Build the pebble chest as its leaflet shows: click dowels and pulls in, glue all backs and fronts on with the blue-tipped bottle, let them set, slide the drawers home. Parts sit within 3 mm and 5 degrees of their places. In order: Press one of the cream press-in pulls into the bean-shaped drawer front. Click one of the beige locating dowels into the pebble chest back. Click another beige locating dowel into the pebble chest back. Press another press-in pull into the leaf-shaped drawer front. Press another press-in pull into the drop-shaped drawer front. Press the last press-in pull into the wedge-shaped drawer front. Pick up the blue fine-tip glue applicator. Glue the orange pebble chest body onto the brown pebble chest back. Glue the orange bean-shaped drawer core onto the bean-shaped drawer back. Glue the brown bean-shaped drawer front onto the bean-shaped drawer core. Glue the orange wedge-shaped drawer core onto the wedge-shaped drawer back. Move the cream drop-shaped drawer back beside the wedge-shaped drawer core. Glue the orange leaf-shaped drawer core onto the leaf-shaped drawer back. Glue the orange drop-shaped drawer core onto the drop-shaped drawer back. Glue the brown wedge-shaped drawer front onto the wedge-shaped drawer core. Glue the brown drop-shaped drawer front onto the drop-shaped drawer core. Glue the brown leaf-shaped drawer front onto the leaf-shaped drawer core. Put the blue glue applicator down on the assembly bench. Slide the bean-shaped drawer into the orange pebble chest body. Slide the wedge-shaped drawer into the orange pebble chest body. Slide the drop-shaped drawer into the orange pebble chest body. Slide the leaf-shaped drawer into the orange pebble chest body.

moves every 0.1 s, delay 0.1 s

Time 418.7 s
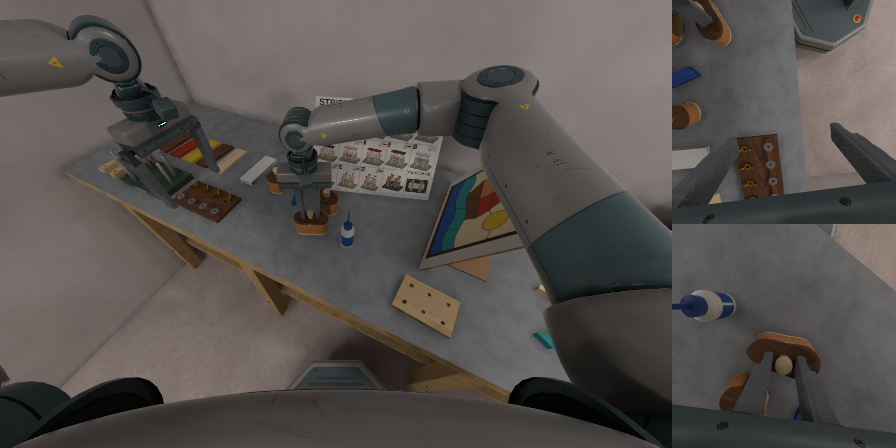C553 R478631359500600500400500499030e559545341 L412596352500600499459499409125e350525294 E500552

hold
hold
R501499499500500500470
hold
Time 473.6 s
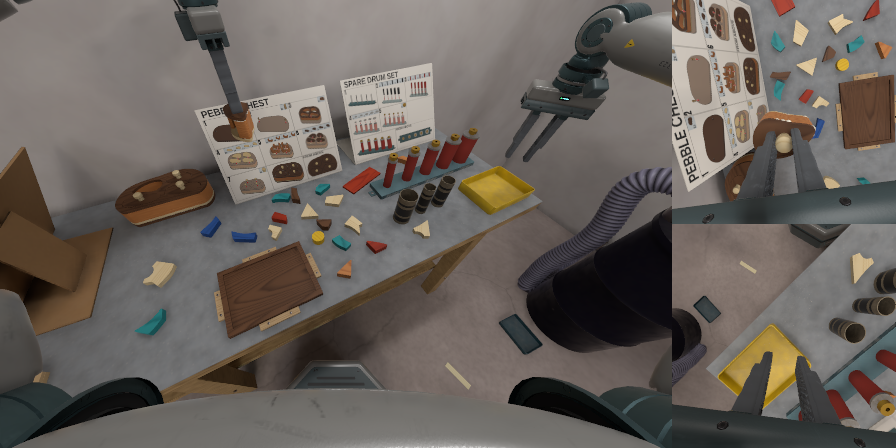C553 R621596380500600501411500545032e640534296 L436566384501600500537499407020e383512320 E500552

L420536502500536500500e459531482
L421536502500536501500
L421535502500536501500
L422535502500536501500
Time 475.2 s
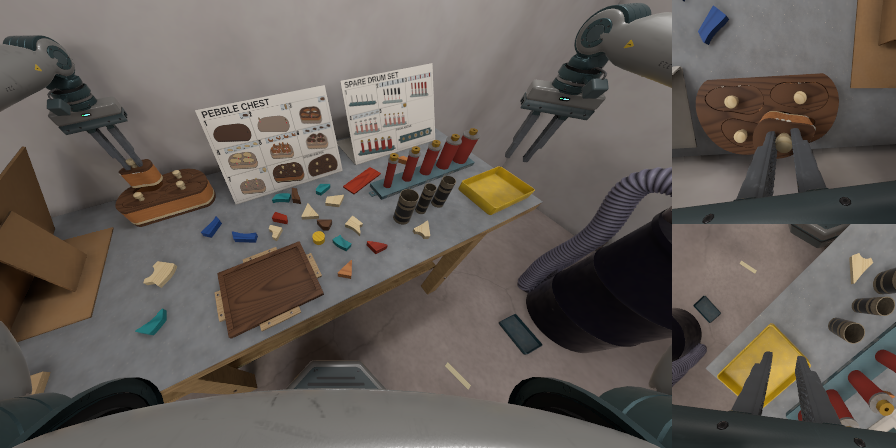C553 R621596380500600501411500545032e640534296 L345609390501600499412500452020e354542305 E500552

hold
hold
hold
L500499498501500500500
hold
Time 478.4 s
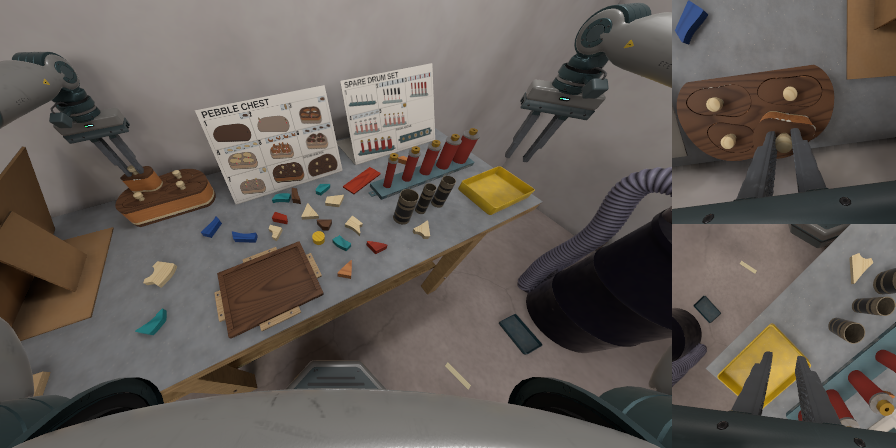C553 R621596380500600500411500545032e640534296 L342615390500600500410500457020e354546305 E500552

L500503499
L501503499
L500503499
L500504498
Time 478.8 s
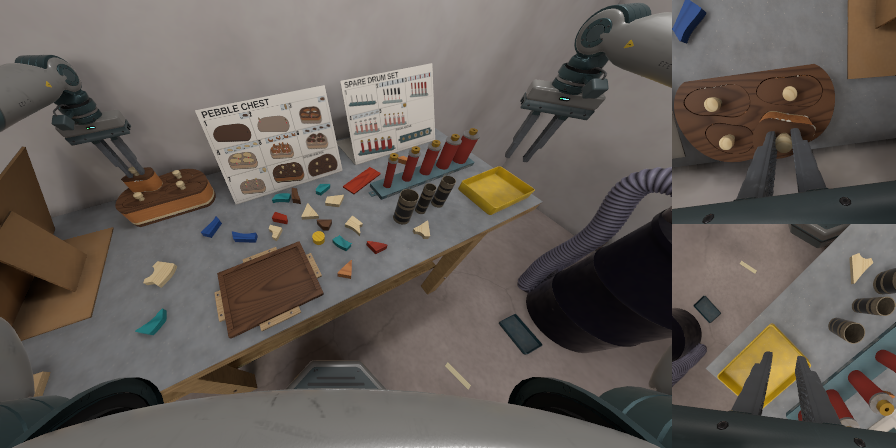C553 R621596380500600500411500545032e640534296 L342617390500600500410500457020e354546306 E500552

L500505498
L501506498
L501506499
L501506499
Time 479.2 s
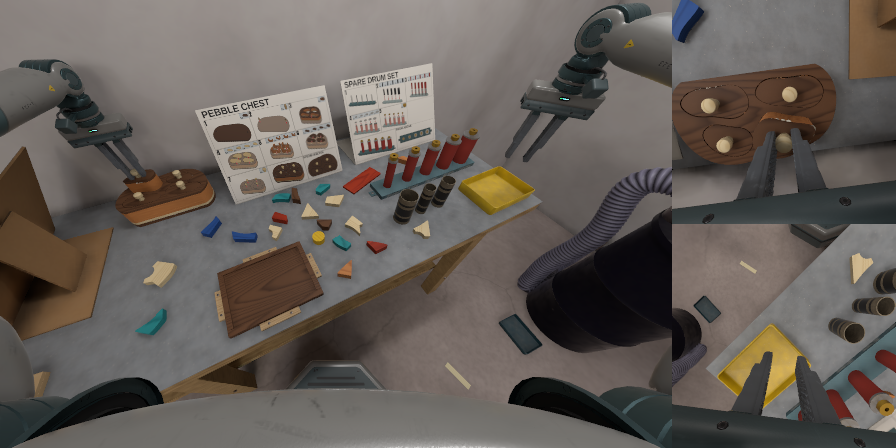C553 R621596380500600501411500545032e640534296 L342619390500600500410500457020e354548306 E500552

L500506499
L500506499
L500506498
L501506498
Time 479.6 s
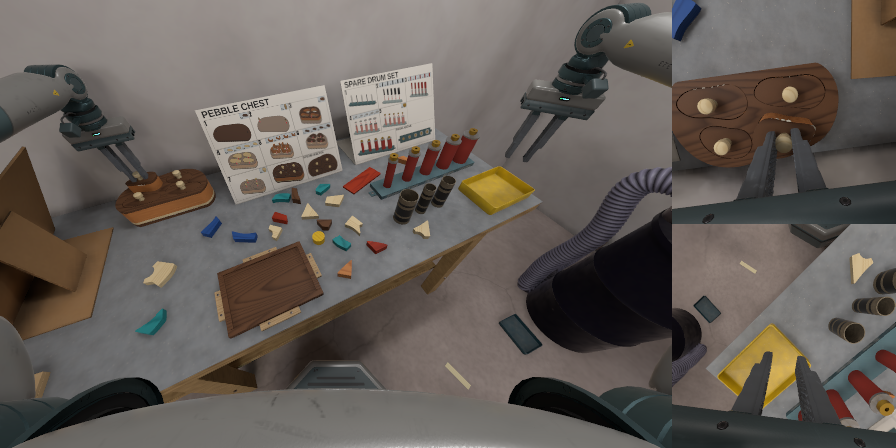C553 R621596380500600501411500545032e640534296 L342621390500600500410500457020e354549306 E500552

L501506498
L501506499
L500505499
L500505499
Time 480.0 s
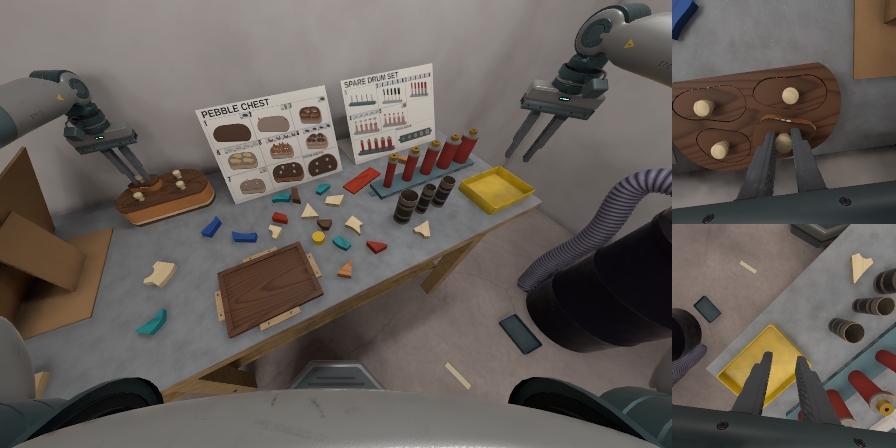C553 R621596380500600501411500545032e640534296 L342623390500600500410500457020e354549306 E500552

L500506499
L501506499
L501506498
L501505498
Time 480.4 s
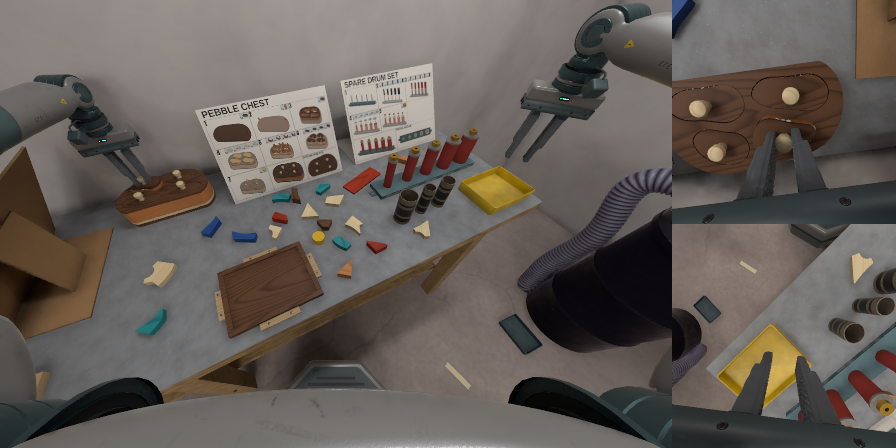C553 R621596380500600501411500545032e640534296 L342626390500600500410500457020e354551306 E500552

L500504498
L500504499
L500504499
L501505499
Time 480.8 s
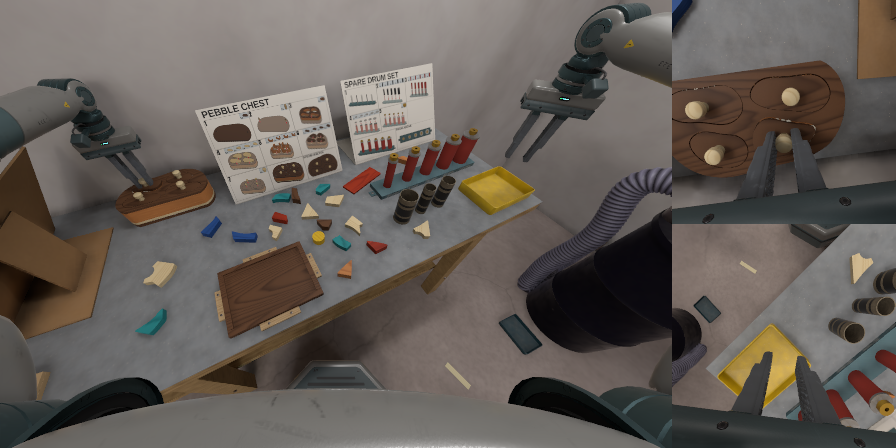C553 R621596380500600501411500545032e640534296 L342627390500600500410500457020e354551306 E500552

L501505499
L501504498
hold
hold
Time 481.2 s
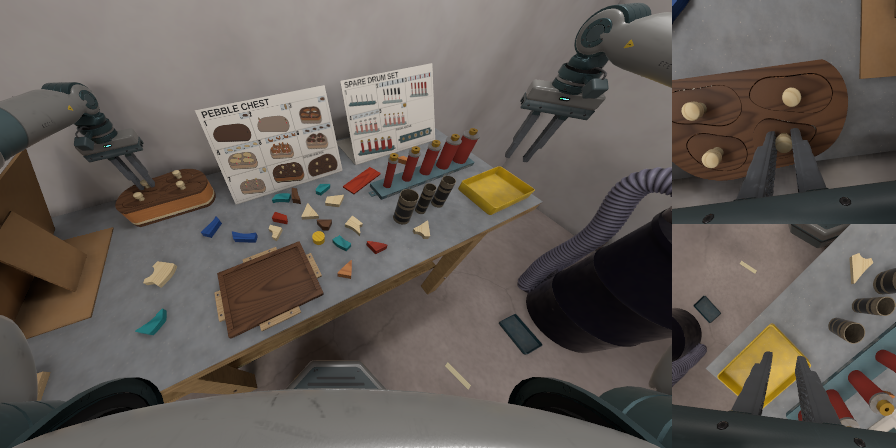C553 R621596380500600500411500545032e640534296 L342629390500600500410500457020e354552306 E500552

hold
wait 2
L500500499500501500512
hold
hold
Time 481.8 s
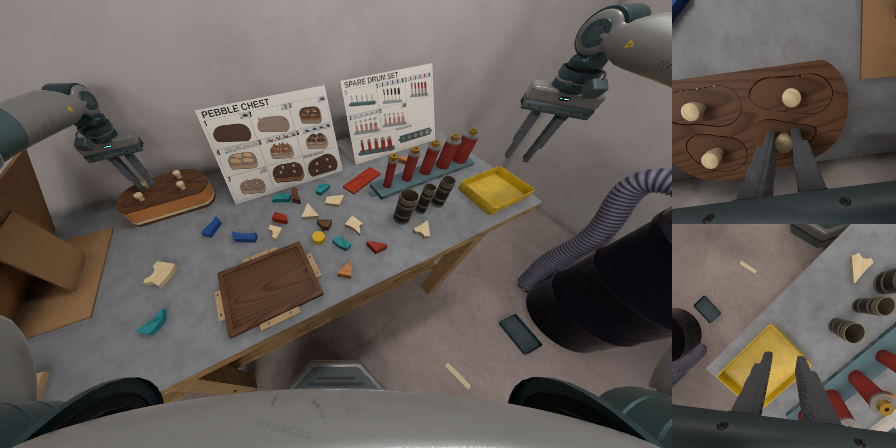C553 R621596380500600501411500545032e640534296 L342629390500600500410500457028e354552306 E500552

hold
L501494499
L501485499
L501472497
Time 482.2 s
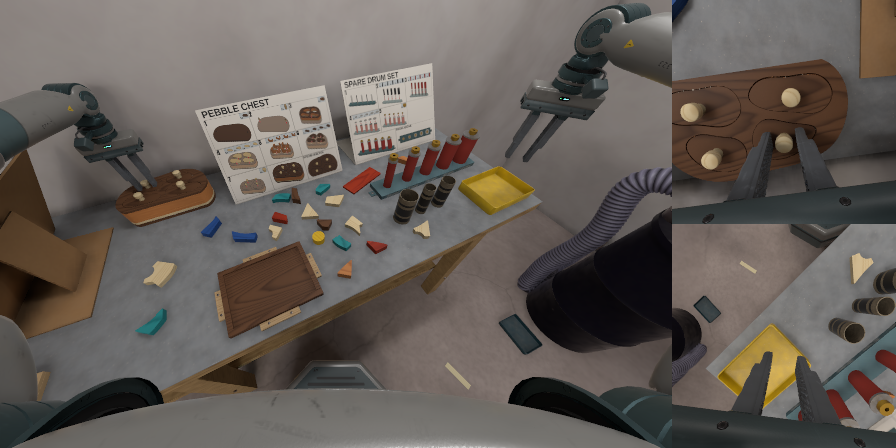C553 R621596380500600500411500545032e640534296 L342629390500600500409500457032e354553306 E500552

L502458495
L504448489
L508445483
L510448478
